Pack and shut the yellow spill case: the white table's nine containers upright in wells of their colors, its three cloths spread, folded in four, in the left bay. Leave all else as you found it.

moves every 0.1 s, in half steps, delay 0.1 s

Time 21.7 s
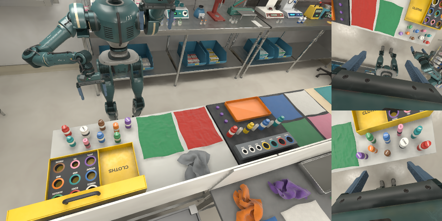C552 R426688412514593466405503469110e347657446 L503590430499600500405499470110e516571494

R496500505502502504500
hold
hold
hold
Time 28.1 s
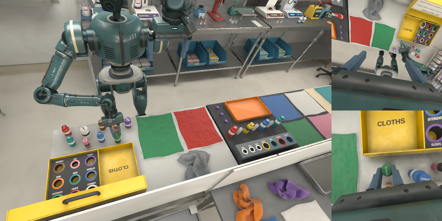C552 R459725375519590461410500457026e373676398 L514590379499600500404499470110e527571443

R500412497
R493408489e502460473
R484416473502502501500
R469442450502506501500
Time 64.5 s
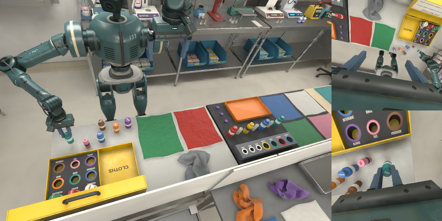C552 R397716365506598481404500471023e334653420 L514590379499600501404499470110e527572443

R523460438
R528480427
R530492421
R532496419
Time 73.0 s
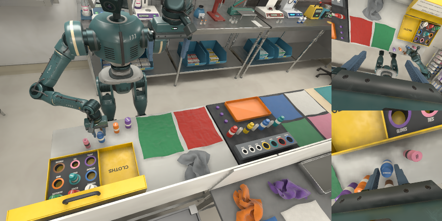C552 R435726374505599485404500472041e363680407 L514590379499600500404499470110e527572443

R500500500500500500495
hold
R500500500500500500495
hold
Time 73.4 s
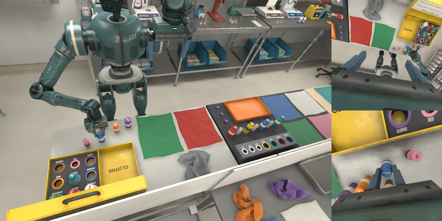C552 R435726374505599485404500472031e363680407 L514590379499600500404499470110e527572443

R500500500500500500495
hold
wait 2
R500482500500500500505
R500460500
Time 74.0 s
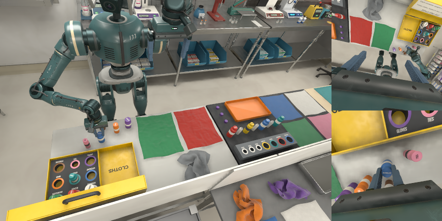C552 R435726374504599486404500471026e363680407 L514590379499600500404499470110e527572443

R498434499
R500420497
R500414487e506464465
R500422472e506450458
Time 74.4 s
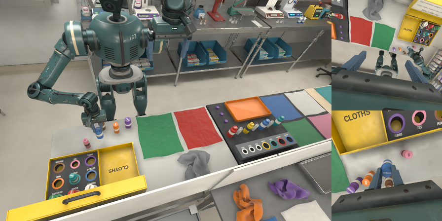C552 R435711373505599485404500471026e363676404 L514590379499600500404499470110e527572443

R500448445e508458465
R499476423
R500494413
R500500411500498500500
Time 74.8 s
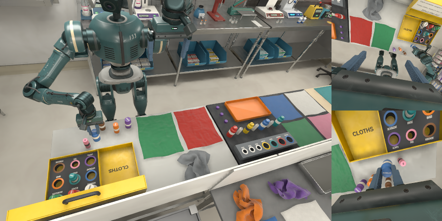C552 R435702363504599486404500472026e366668397 L514590379499600500404499470110e527571443

R498502412
R498502412
R500504411
R500504411
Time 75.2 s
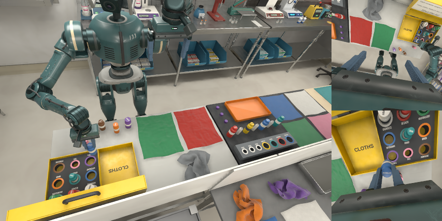C552 R435702341505599486404500471026e372666392 L514590379499600500404499470110e527571443

R501508412
R500516416
R501540438
R501562462500500500500
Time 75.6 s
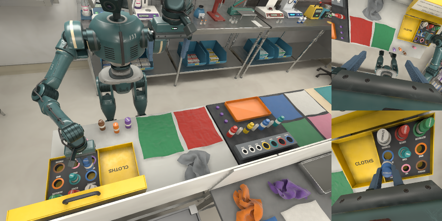C552 R435704323505599486404500471026e382662387 L514590379499600500404499470110e527571443

R500562484
R498546496
R500522500
hold
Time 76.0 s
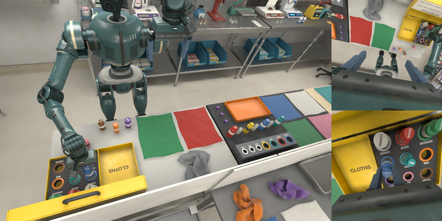C552 R435716319505599486404500471026e387664387 L514590379499600500404499470110e527571443

R500500500
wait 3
R498500499
R500504497
R501508498
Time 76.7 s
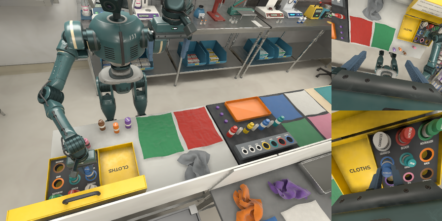C552 R435716319504599486404500471026e387665387 L514590379499600501404499470110e527572443

R500510500
R500512500
R500512500
R500510500
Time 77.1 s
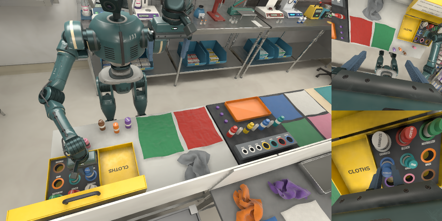C552 R435718319505599486404500471026e388665387 L514590379499600501404499470110e527572443

R500510500
R502510501
R502510501
R500510500
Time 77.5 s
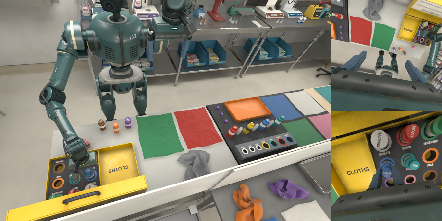C552 R435721319504599486404500471026e388666387 L514590379499600500404499470110e527571443

R500512500
R500512500
R500510500
R500508500
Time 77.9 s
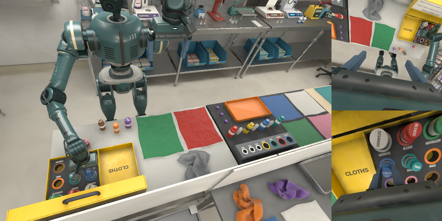C552 R435723319504599486404500471026e389667388 L514590379499600500404499470110e527571443

R500508500
R500500500
hold
hold
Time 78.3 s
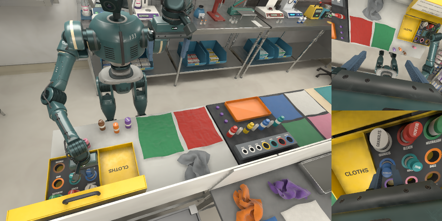C552 R435723319504599486404500471026e389667388 L514590379499600500404499470110e527571443

hold
hold
hold
R500500500500500500517
hold
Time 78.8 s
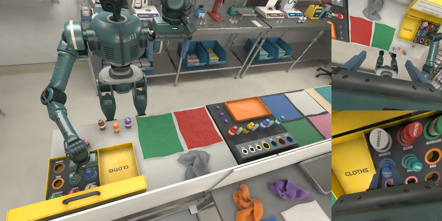C552 R435723319505599486404500471027e389667388 L514590379499600500404499470110e527572443

hold
hold
hold
hold
R500482500
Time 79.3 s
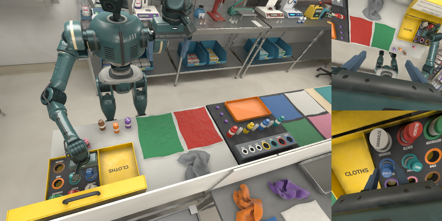C552 R435724319505599486404500471043e389667388 L514590379499600500404499470110e527572443

R499460502
R501438508
R505430522500500500511
R512446547499496502500
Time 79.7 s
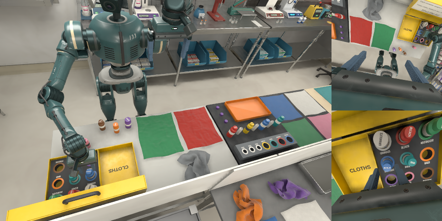C552 R435714320505599486404500471043e387665387 L514590379499600501404499470110e527572443

R519474571497494500500
R522492582498492499500
R523498585500494500500
R523500588500494500500
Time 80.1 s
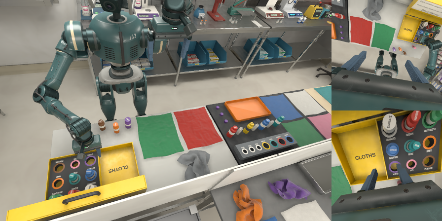C552 R439708335506599484406500467054e380667390 L514590379499600501404499470110e527572443

R523502588498494499500e476516519
R524502586498492499500e481514516
R523500585500492500500
R523500585500494500500
